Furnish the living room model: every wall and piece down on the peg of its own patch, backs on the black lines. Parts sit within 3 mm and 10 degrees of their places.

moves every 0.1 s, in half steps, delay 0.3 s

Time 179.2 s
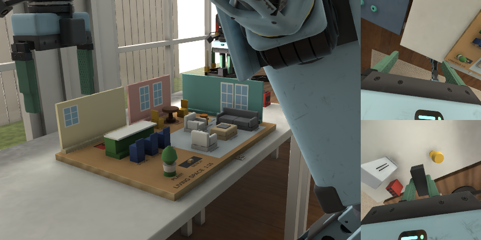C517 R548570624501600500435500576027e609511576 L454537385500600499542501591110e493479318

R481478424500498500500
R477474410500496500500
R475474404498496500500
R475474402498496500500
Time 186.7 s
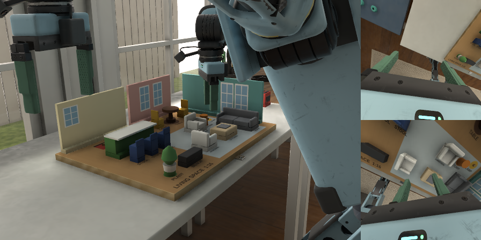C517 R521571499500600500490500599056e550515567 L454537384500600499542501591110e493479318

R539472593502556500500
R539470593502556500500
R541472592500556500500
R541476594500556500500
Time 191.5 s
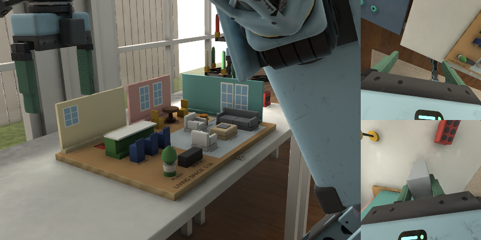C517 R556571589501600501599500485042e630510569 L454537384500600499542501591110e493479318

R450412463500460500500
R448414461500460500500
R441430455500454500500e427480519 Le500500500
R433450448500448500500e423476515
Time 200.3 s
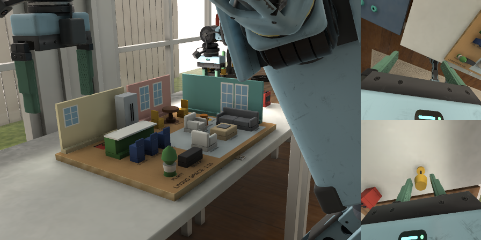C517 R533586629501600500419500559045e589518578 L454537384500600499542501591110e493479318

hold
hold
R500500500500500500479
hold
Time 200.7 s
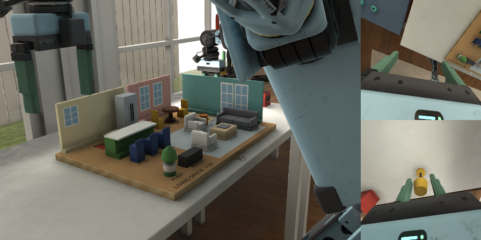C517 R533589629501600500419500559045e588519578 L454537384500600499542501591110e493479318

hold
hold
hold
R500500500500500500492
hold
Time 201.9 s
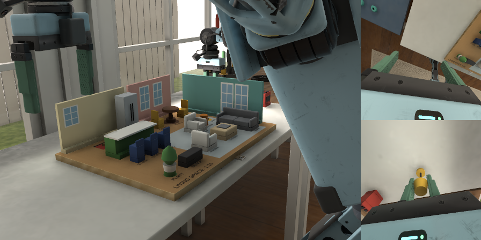C517 R533586625501600501419500559030e590518578 L454537385500600499542501591110e493479318

R490430419
R490430417
R488430417
R490432417
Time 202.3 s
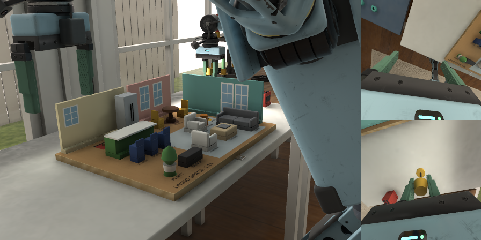C517 R530572609500600501419500559030e600514578 L454537384500600499542501591110e493479318

R488430417500500500500
R488432415
R488436413e484480504
R487442411
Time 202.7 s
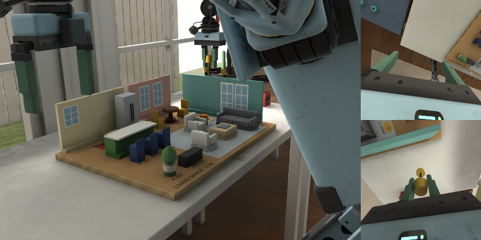C517 R528557591500600501419499559030e603511577 L454537384500600499542501591110e493479318

R487450405
R487470403
R488514419
R490558437
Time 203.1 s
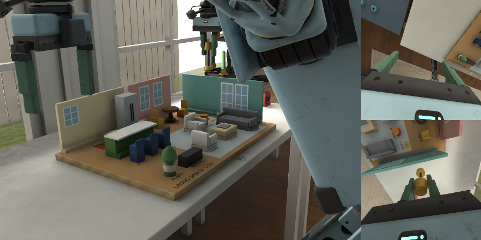C517 R526544572500600502419499559030e601508577 L454537384500600499542501591110e493479318

R494590458
R495602472
R496606480
R496604482e498522500
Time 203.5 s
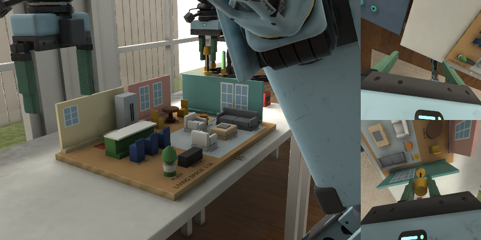C517 R523549556500600501419499559030e595508578 L454537384500600499542501591110e493479318

R496590482
R499570486
R499548492
R500528496
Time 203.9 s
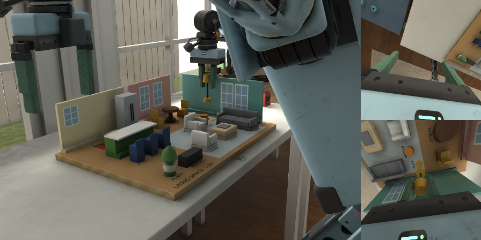C517 R523572552500600501419500559030e595514578 L454537384500600499542501591110e493479318

R500512498
R500504498
hold
R500500500
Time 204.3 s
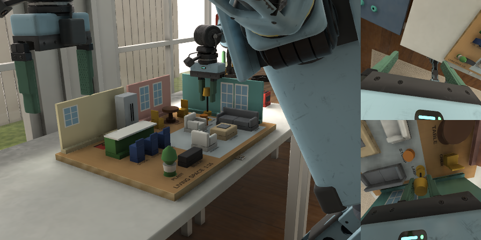C517 R523581550500600501419500559030e593517578 L454537384500600499542501591110e493479318

hold
R500500500
R500504500498500500500
R498508500
R500510500
R500512500
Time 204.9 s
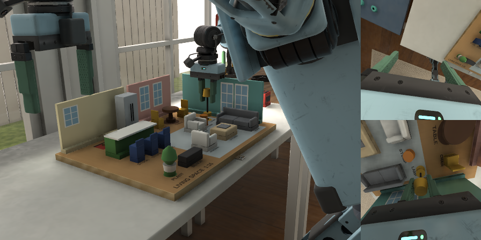C517 R522581550500600501419499559030e593517578 L454537384500600499542501591110e493479318

R500514500
R500512500
R500506500
R500502500
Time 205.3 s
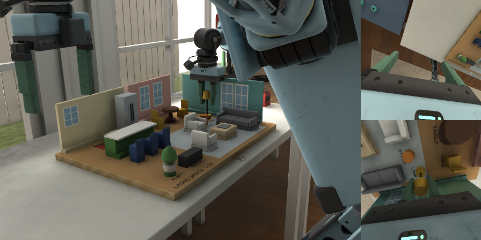C517 R522584550500600500419500559030e593518578 L454537384500600499542501591110e493479318

hold
hold
R500502500500500500516
hold
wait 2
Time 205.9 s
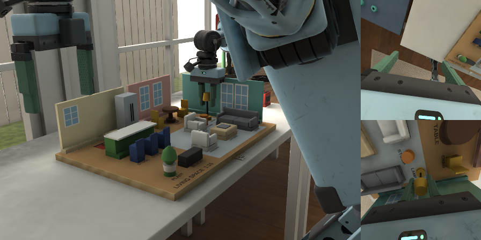C517 R522585550500600500419500559030e593518578 L454537384500600499542501591110e493479318

hold
hold
hold
R500484502
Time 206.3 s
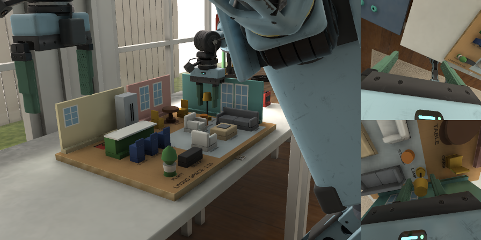C517 R522585550500600500419500559046e593518578 L454537384500600499542501591110e493479318

R502464504500502500500
R507438505500506500500
R513418509500508500500
R517406514500510500500
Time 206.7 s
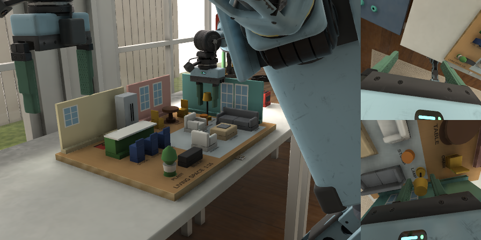C517 R522584550500600500419500559046e593518578 L454537384500600499542501591110e493479318

R522406520500514500500
R535420533500526500500
R548442544500536500500
R562478556500544498500
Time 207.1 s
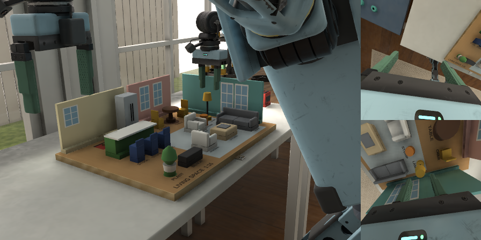C517 R525568552499600500423499563046e597513578 L454537384500600499542501591110e493479318

R571512566500548498522
R575532569500552498500
R573536567500552500500
R571536566500552500500e572498471
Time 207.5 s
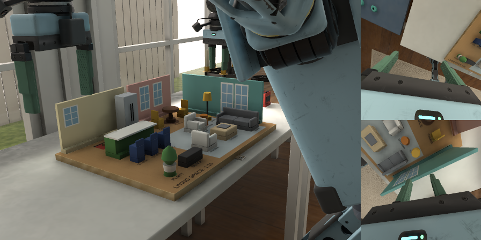C517 R534555561499600500441499580046e609510576 L454537384500600499542501591110e493479318

R571538566500550500500e564504472
R571538566500550500500
R571538568500552500500
R573542567500552498500
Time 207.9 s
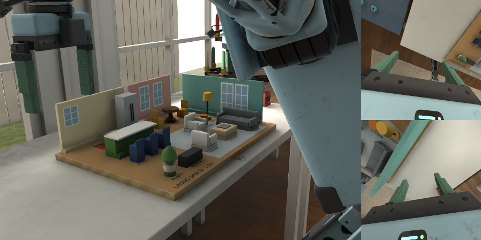C517 R550562576500600500476500597068e627510570 L454537384500600499542501591110e493479318

R571540566500550500500
R571538566502550500500
R568538564502550500500e519502486
R559534555500542500500
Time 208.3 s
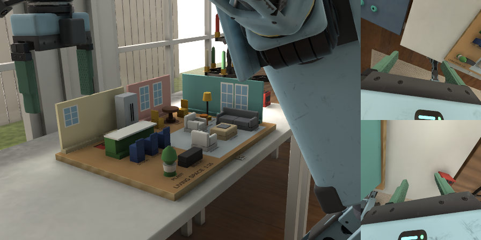C517 R566571590500600500514500599068e637509564 L454537384500600499542501591110e493479318

R546528544500534500500
R531520529502522498500
R518510518502512500500
R509504507500506500500
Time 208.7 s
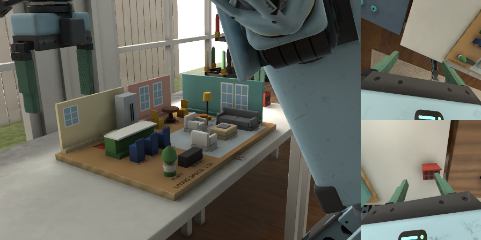C517 R580579603500600500548500588068e642509561 L454537384500600499542501591110e493478318

hold
hold
hold
hold
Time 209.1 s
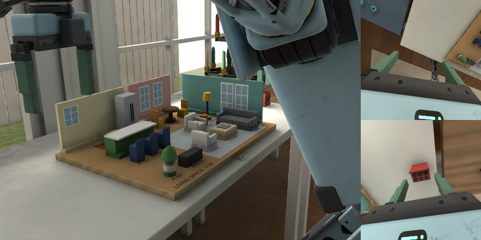C517 R585582608501600500558500582068e643509560 L454537384500600499542501591110e493479318

R498512500
R496524500
R498540500
R498548500
R498548500
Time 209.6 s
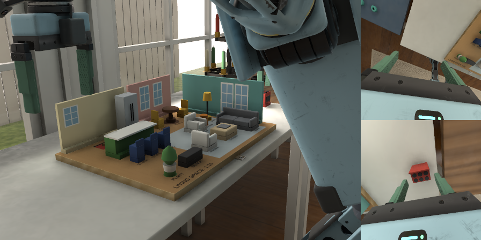C517 R585583608501600500558500582068e642509561 L454537384500600499542501591110e493478318

R500540500e491510507
R500528500
R500516500
hold
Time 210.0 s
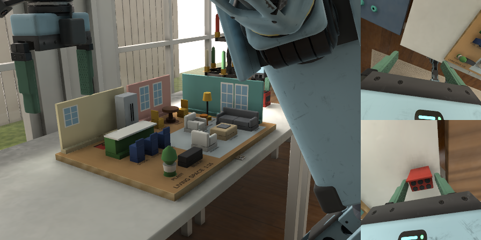C517 R585593608501600500558500582068e640509563 L454537384500600499542501591110e493478318

R500502500
hold
R500500500500500500479
hold
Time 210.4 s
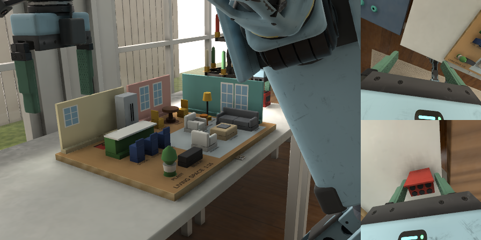C517 R585596608501600500558500582068e639510563 L454537384500600499542501591110e493479318

hold
hold
hold
hold
R500500500500500500490
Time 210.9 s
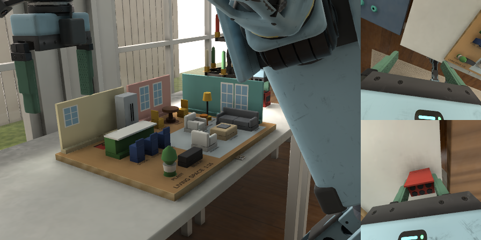C517 R585596608501600500558500582053e639510563 L454537384500600499542501591110e493479318

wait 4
R489490491
R476476480
R461460468
R448448457
R439440450
R435436446
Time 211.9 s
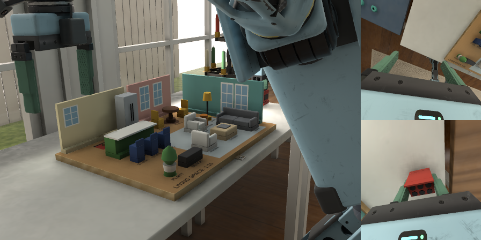C517 R581593605501600500558499582053e639510563 L454537385500600499542501591110e493479318

R433434446
R431434446
R430436444
R432436444
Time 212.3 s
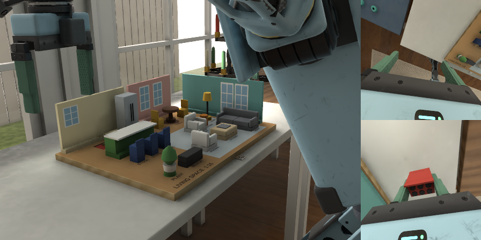C517 R568580594501600500558499582053e637509564 L454537384500600499542501591110e493479318

R433436446
R433436446
R430436444
R430442442
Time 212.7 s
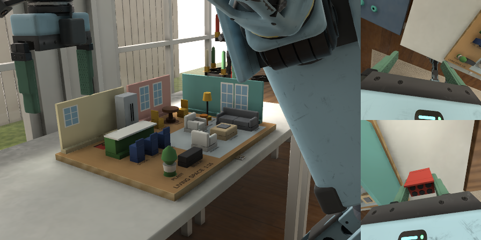C517 R553566582501600500558499581053e630510569 L454537384500600499542501591110e493479318

R426458439e416494526
R419476435e408488523
R415490434
R415498434
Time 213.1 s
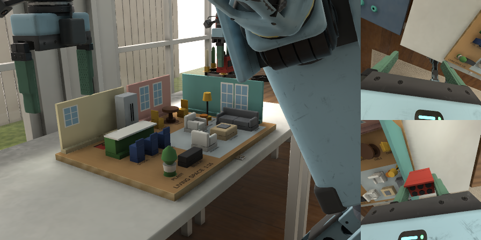C517 R538553570500600500558500581053e616510574 L454537384500600499542501591110e493479318

R415498432
R415500432
R415500432e397492490
R415498432
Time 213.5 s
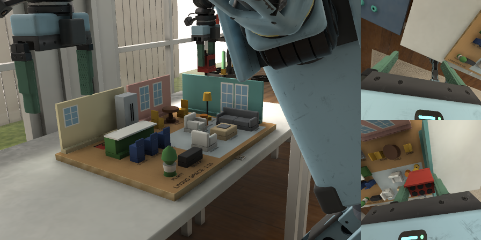C517 R520551556501600500558499581053e595508578 L454537384500600499542501591110e493479318

R415498432
R415500432
R415500434
R415498434
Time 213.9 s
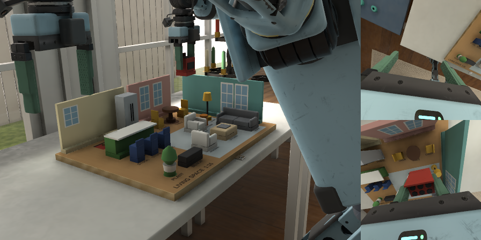C517 R502551541501600500558500581053e572507576 L454537384500600499542501591110e493479318

R417498432e411488448
R417498432
R415498432500502502500
R415500432
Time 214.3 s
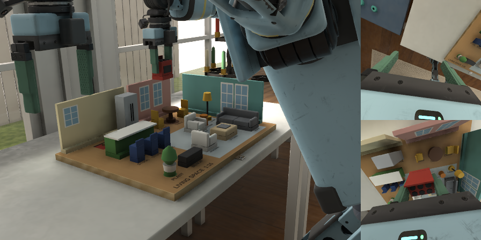C517 R483551526501600500558500581053e550507567 L454537384500600499542501591110e493479318

R415500432
R415502434
R422518439
R433542448
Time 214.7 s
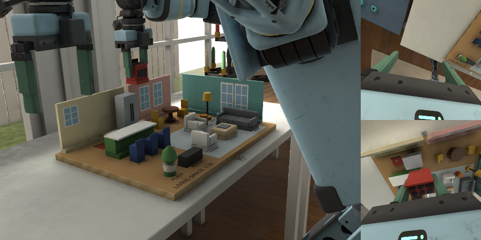C517 R465551511501600500559500581053e532505553 L454537384500600499542501591110e493478318

R452574464
R470596479
R481606488
R483604490
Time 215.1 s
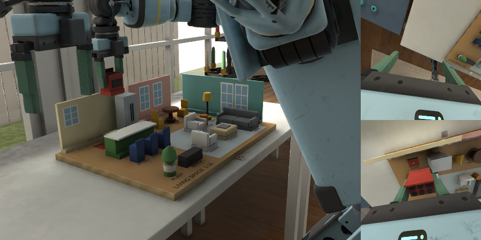C517 R449557499501600500559499581053e518506535 L454537384500600499542501591110e493478318

R485590489
R489572491
R493548495
R496528498
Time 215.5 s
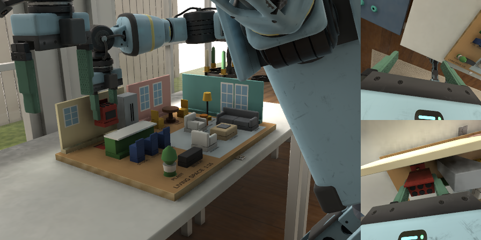C517 R445579496501600500559500581053e515517528 L454537385500600499542501591110e493478318

R498512498
hold
hold
hold
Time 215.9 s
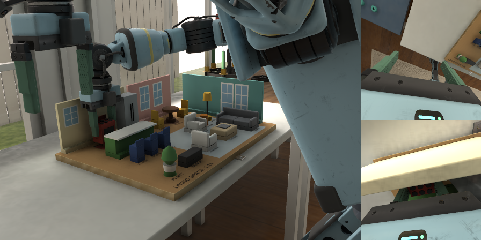C517 R444588495500600500559500581053e514523524 L454537384500600499542501591110e493478318

R498500502
R498504500
R498506500
R498508500
R500512500
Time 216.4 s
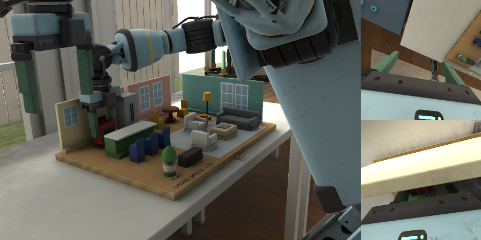C517 R444589494500600500559500581053e514524523 L454537384500600499542501591110e493478318

R500514500
R500510500
R500506500
hold
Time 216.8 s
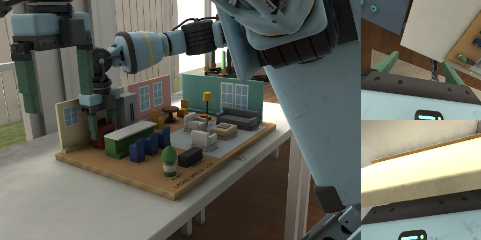C517 R443591494500600500559500581053e514525523 L454537384500600499542501591110e493478318

hold
hold
R500502500500500500515
hold
hold
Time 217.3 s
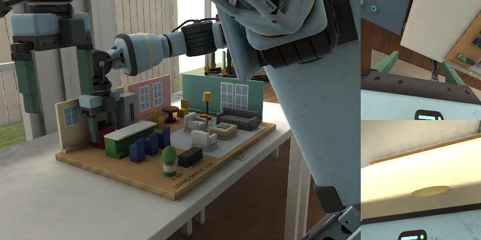C517 R443592494500600500559500581053e514525522 L454537384500600499542501591110e493478318

hold
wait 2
R502482500
R502462502
R502434504
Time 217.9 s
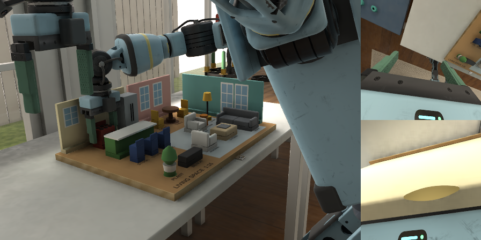C517 R443592494500600500559500581068e514525522 L454537384500600499542501591110e493478318

R504414504
R509400505
R515398509
R526400516
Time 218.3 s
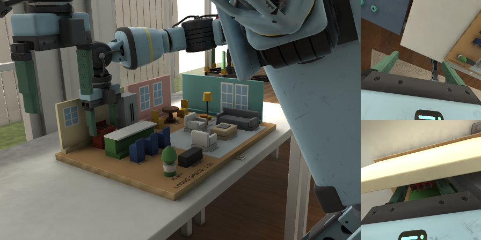C517 R444585495500600500559500581068e514522524 L454537384500600499542501591110e493478318

R539410526
R560436542
R578462555500500498540
R586476560500500498540
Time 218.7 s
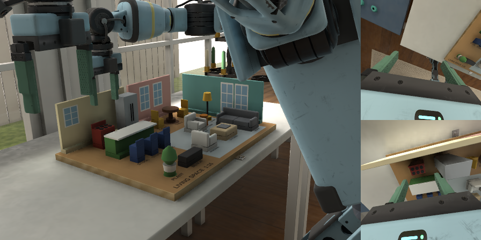C517 R447563497500600500559500581068e516511530 L454537384500600499542501591110e493478318

R588480560500500500539
R588482562e576490577
R588482562
R588482560
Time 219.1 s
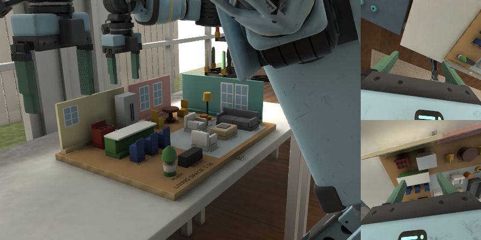C517 R462552507500600500559500581085e527506547 L454537385500600499542501591110e493479318

R588482560
R588484562
R586484560
R575486551
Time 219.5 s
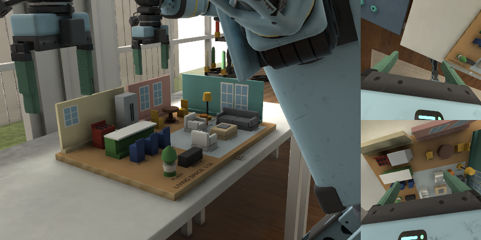C517 R481548520499600500559500581110e544505563 L454537384500600499542501591110e493479318

R560490540
R539492526
R522496516500500498500
R511500509
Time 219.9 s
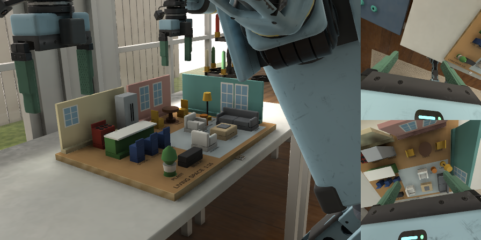C517 R499545533499600500559500581110e563505573 L454537385500600499542501591110e493479318

hold
R500500500
hold
hold
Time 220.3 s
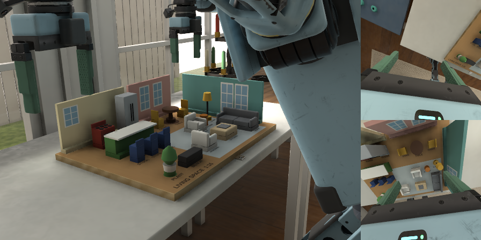C517 R505543537500600500559500581110e569505575 L454537384500600499542501591110e493479318

hold
hold
hold
hold
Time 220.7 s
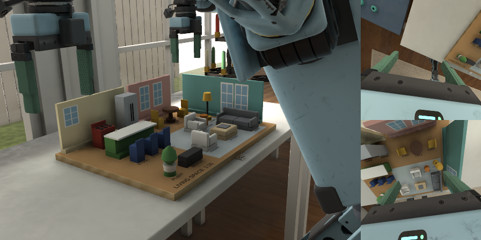C517 R505543537500600500559500581110e569505575 L454537384500600499542501591110e493479318

hold
hold
hold
hold
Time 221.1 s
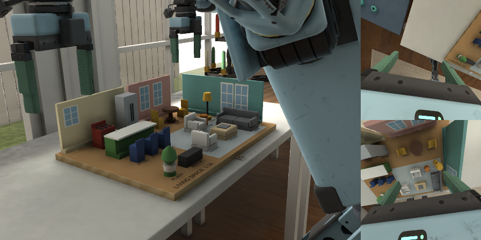C517 R505543537500600500559500581110e569505575 L454537384500600499542501591110e493479318

hold
hold
hold
hold
